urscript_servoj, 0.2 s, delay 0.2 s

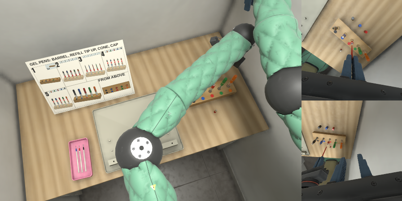R joints 108 -13 114 46 51 101 -46, 993 -385 414, -30 -8 -95, 28 -96 -1, 30. L joints 96 1 -97 70 97 -85 92, 843 -235 264, 0 0 -100, 40 -92 0, 4. Torso joints 718. Base. Camera 534 220 1068, 34 -14 -93, -38 -92 0
servoj([1.8866, -0.2247, 1.9908, 0.7968, 0.8961, 1.7625, -0.8033]) # right
rq_move(186) # right
servoj([1.6766, 0.0200, -1.7001, 1.2273, 1.6973, -1.4824, 1.6095]) # left
rq_move(245) # left
set_torso([0.718])
set_base([0.000, 0.000, 0.0000])

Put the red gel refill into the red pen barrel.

servoj([1.8869, -0.2251, 1.9908, 0.7977, 0.8962, 1.7622, -0.8037]) # right
servoj([1.6438, 0.0189, -1.7104, 1.2287, 1.6705, -1.4599, 1.6137]) # left
rq_move(255) # left
set_base([0.000, 0.000, -0.0003])
